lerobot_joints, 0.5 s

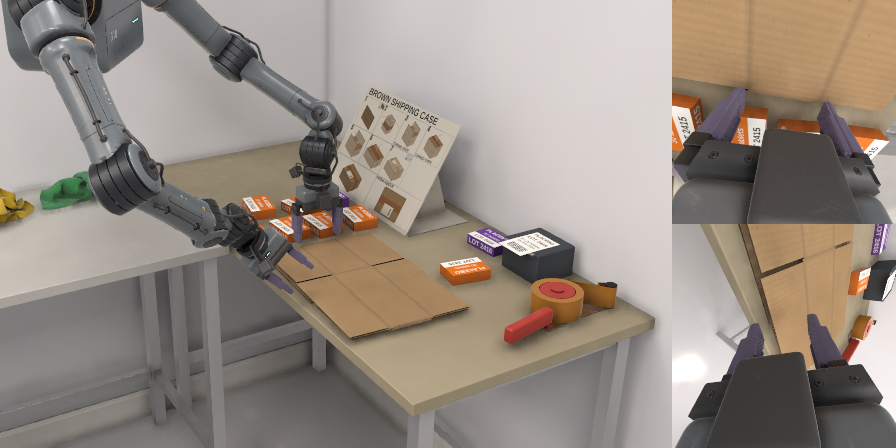R joints 35 34 -98 91 14 -33 -30, 433 -51 64, 59 39 -71, 59 38 71, 57. L joints 32 31 -57 69 -64 -40 46, 441 240 31, 0 0 -100, -84 -54 0, 94. Torso joints 667. Base. Camera 697 -1785 972, -9 91 -41, 99 11 1
{"right_j1.pos": 34.8, "right_j2.pos": 34.4, "right_j3.pos": -97.7, "right_j4.pos": 90.7, "right_j5.pos": 13.5, "right_j6.pos": -33.3, "right_j7.pos": -29.7, "right_grip.pos": 60, "left_j1.pos": 32.5, "left_j2.pos": 31.4, "left_j3.pos": -56.9, "left_j4.pos": 68.8, "left_j5.pos": -64.4, "left_j6.pos": -40.2, "left_j7.pos": 46.3, "left_grip.pos": 100, "t1.pos": 667.1, "forward.pos": 0.0, "left.pos": 0.0, "turn_left.pos": 0.0}

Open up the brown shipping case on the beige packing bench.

{"right_j1.pos": 33.8, "right_j2.pos": 31.4, "right_j3.pos": -97.6, "right_j4.pos": 84.6, "right_j5.pos": 13.8, "right_j6.pos": -30.3, "right_j7.pos": -29.4, "right_grip.pos": 25, "left_j1.pos": 32.2, "left_j2.pos": 29.8, "left_j3.pos": -58.2, "left_j4.pos": 64.6, "left_j5.pos": -60.1, "left_j6.pos": -39.2, "left_j7.pos": 42.6, "left_grip.pos": 100, "t1.pos": 666.7, "forward.pos": 0.0, "left.pos": 0.1, "turn_left.pos": 0.0}
